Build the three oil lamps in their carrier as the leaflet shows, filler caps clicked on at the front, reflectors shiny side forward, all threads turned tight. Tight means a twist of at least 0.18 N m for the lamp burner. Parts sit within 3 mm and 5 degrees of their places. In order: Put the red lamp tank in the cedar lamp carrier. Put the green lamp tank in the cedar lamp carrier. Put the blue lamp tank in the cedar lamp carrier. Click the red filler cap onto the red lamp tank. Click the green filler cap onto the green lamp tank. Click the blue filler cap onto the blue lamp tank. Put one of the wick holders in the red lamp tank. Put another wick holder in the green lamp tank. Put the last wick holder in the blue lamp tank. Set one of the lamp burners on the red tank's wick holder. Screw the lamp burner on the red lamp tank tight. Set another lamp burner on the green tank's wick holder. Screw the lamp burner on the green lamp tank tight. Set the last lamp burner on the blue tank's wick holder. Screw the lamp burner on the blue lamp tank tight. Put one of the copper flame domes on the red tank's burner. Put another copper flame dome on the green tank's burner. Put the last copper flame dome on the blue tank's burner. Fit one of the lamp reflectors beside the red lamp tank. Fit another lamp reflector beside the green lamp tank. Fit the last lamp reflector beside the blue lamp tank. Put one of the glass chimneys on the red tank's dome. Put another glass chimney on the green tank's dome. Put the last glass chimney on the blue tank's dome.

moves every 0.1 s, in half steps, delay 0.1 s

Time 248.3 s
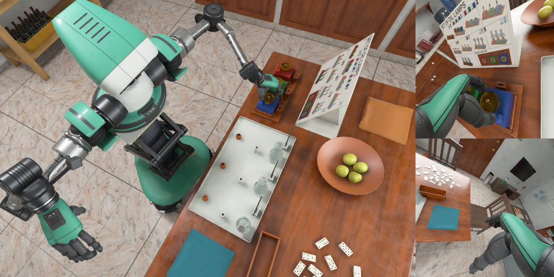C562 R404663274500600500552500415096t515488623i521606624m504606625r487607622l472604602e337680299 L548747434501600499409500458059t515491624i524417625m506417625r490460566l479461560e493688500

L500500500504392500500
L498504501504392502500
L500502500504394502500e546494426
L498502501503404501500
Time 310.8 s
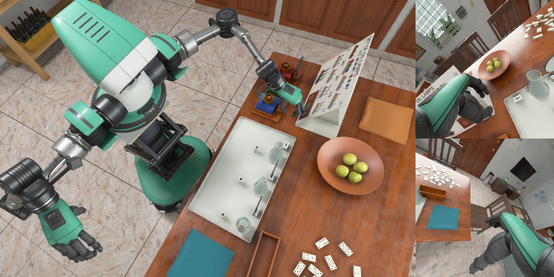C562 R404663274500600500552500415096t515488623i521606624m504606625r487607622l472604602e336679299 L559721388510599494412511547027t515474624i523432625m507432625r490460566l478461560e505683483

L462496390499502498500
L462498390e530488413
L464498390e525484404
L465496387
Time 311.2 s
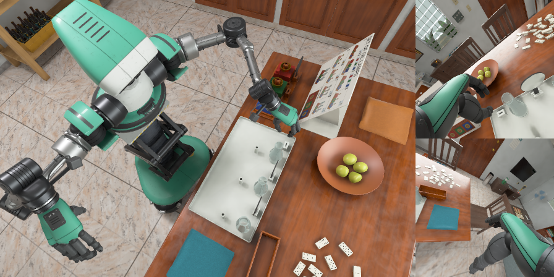C562 R404663274500600500552500415096t515488623i521606624m504606625r487607622l472604602e336679299 L552721368510599494413512547027t515474624i523432625m507432625r490460566l478461560e510682470

L464500390500502500500
L466510396
L469518409e500500410
L478528438
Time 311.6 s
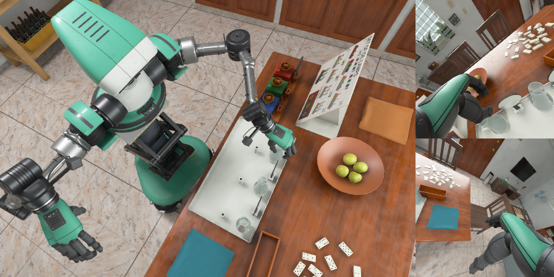C562 R404663274500600500552500415096t515488623i521606624m504606625r487607622l472604602e336679299 L544723344510599495413511548027t515474624i523432625m507432625r490460566l478461560e512680444

L488532470
L497524492
hold
hold
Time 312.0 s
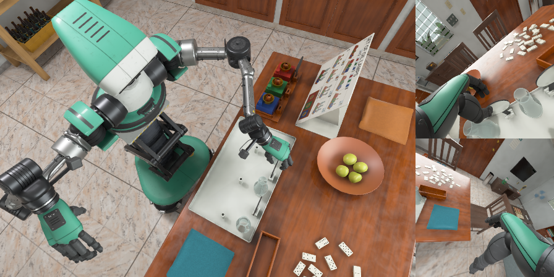C562 R404663274500600500552500415096t515488623i521606624m504606625r487607622l472604602e336679299 L543727340510599494413511548027t515474624i523432625m507432625r490460566l478461560e512682441

hold
hold
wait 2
L501516502t500495500i500504500m500505500
L501532502500502500500
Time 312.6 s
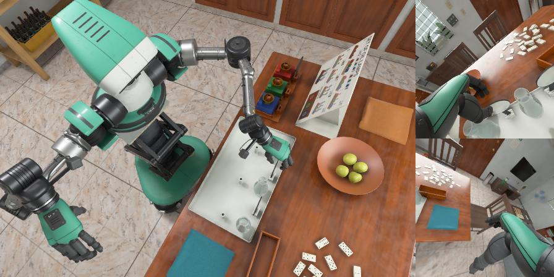C562 R404663274500600500552500415096t515488623i521606624m504606625r487607622l472604602e336679299 L543728340510599494413512548027t515474624i523432625m507432625r490460566l478461560e512682441

L500542500i500505500m500506500
L500538500t500496500i500505500m500506500
L500528500i500505500m500506500
L498516501t500496500i500505500m500506500
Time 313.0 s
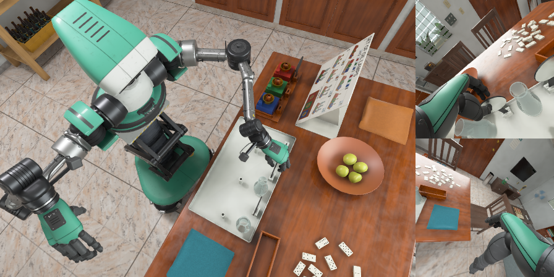C562 R404663274500600500552500415096t515488623i521606624m504606625r487607622l472604602e336679299 L543736340510599494414511549014t515468624i523439625m507440626r490460566l478461560e512685441

Lt500496500i500505500m500506500
Lt500496500i500505500m500506500
Lt500496500i500505500m500505500
Lt500496500i500505500
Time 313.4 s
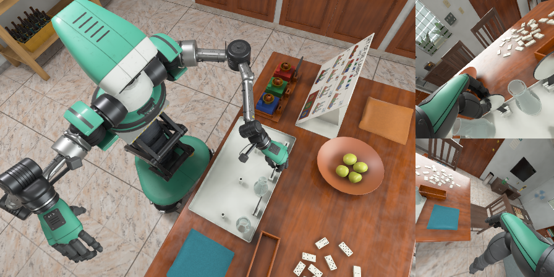C562 R404663274500600500552500415096t515488623i521606624m504606625r487607622l472604602e336679299 L543737340510599494414512549003t515464624i524445626m507447626r490460566l478461560e512686441

Lt500499500i500502500m500502499
Lt500495498i499502499m499504498r500500499l501500499
L500500500t501491497i499503498m499505497r500500497l501500497
Lt501488496i499504498m499506497
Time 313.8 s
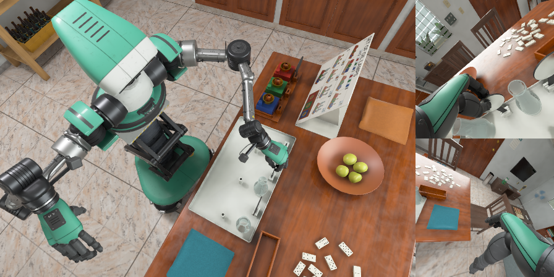C562 R404663274500600500552500415096t515488623i521606624m504606625r487607622l472604602e336679299 L543737340510599494414512549000t515462624i523447625m506449626r490460565l479461558e512686441

Lr500500497l501500497
Li499505498m500506497r500500497l501500498
L500498500l500500498
L500496500r500500497l500500498
L500490500
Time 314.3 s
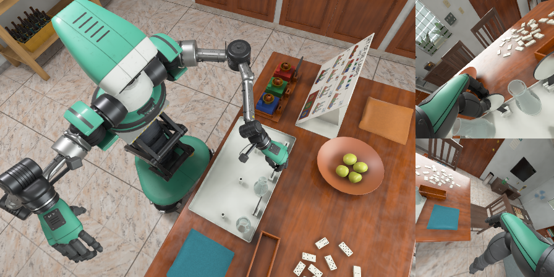C562 R404663274500600500552500415096t515488623i521606624m504606625r487607622l472604602e336679299 L543737340510599494414512549000t515462624i523448625m507449625r490460561l479460555e512686441

L500472500r500499497l500499498
L499450503e500474500
L496424509e500464507
L495410522t501489496r500499498l500499498e499462522
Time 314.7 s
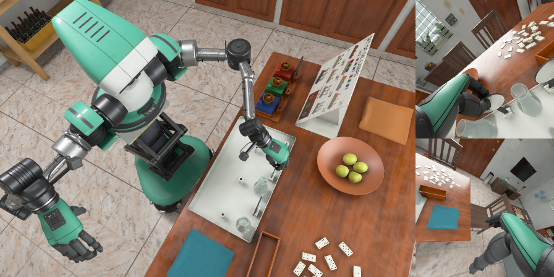C562 R404663274500600500552500415096t515488623i521606624m504606625r487607622l472604602e336679299 L543732340510599494414512549000t515462624i523448625m507449625r490459558l479460553e512684441

L486420549e500470549
L479446579e498480577
L479472603i499504499r499499499
L486486613
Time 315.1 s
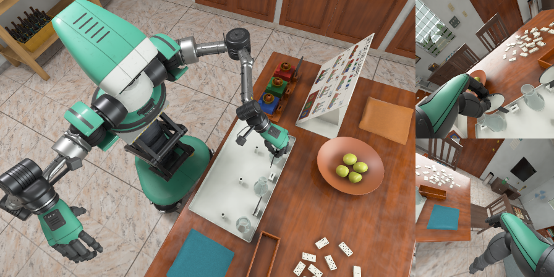C562 R404663274500600500552500415096t515488623i521606624m504606625r487607622l472604602e336679299 L540716352510599494414512549000t515462624i523448625m507449625r490458556l478459551e512678456

L495498616
L507498616
L518498616
L527498615
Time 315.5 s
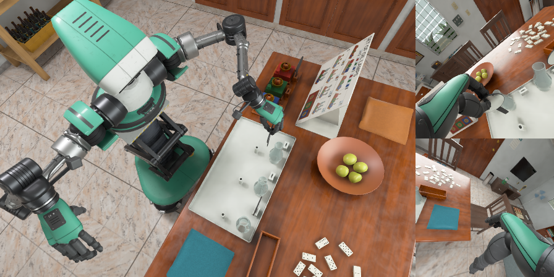C562 R404663274500600500552500415096t515488623i521606624m504606625r487607622l472604602e336679299 L540715373511599493414513549000t515462624i523447625m507449625r489458556l478459551e509680473

L538496613
L543498610
L548496607
L551496607
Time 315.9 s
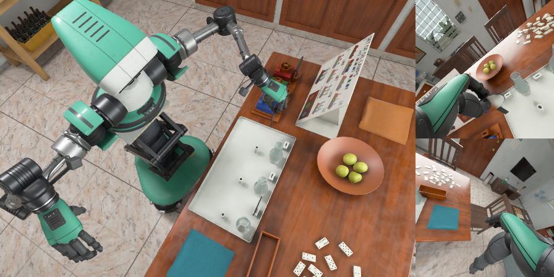C562 R404663274500600500552500415096t515488623i521606624m504606625r487607622l472604602e336679299 L547714396510599494414512549000t515462624i523447625m507449625r489458556l478459551e499683492

L552496606
L554496605
L553496604
L553496604500498500500e467510530
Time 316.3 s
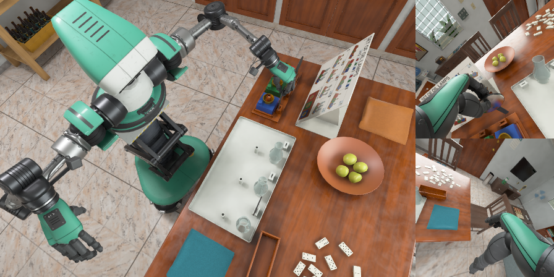C562 R404663274500600500552500415096t515488623i521606624m504606625r487607622l472604602e336679299 L558714417510599494414512549000t515462624i523447625m507449625r489458556l478459551e490685504

L553498604e473512524
L552504602e477510519
L549516597e480506517
L541534585e484504512
